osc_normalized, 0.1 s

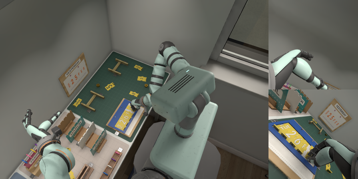R 320 -212 45, 1 3 -100, 100 0 1, 0, tips 13 33 104, 20 45 106, 6 44 105. L 452 202 587, 44 -85 -28, -89 -45 -1, 81, tips 13 10 103, 18 -89 104, 3 -89 105. Base. Camera 38 335 1196, 26 -49 -83, -88 -47 0

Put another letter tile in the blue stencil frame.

[0.001, 0.008, -0.002, -0.007, 0.013, 0.007, 0.99, 0.000, 0.000, 0.000, 0.000, 0.000, 0.000, 0.000, 0.000, 0.000, 0.000, 0.000, 0.000, 0.000, 0.000, 0.000, -1.00, 0.000, 0.000, 0.000, 0.000, 0.000, 0.000, 0.000, 0.000, 0.000, 0.000, 0.000, 0.000]
